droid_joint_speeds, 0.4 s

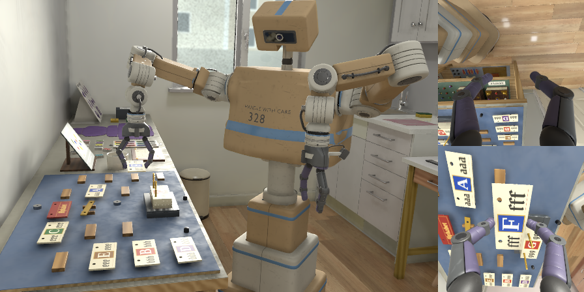R joints 125 55 -125 113 -77 13 7, 354 -388 129, 1 -1 -100, -73 69 -1, 53, tips 0 -36 146, 0 34 146. L joints 121 31 -117 107 -72 20 29, 388 246 151, 0 0 -100, 71 71 0, 68, tips 0 43 146, 0 -42 147. Torso joints 491. Base. Camera 1376 566 518, -83 -51 -22, -53 85 3

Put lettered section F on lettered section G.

[-0.13, -0.58, 0.31, 0.13, 0.11, 0.12, 0.79, 0.69, 0.000, 0.000, 0.000, 0.000, 0.000, 0.000, 0.00, 0.00, 0.00, 0.00, 0.00, 0.00, 0.00, 0.46, 0.000, 0.000, 0.000, 0.000, 0.000, 0.000, -0.001, 0.000, 0.000, 0.000]
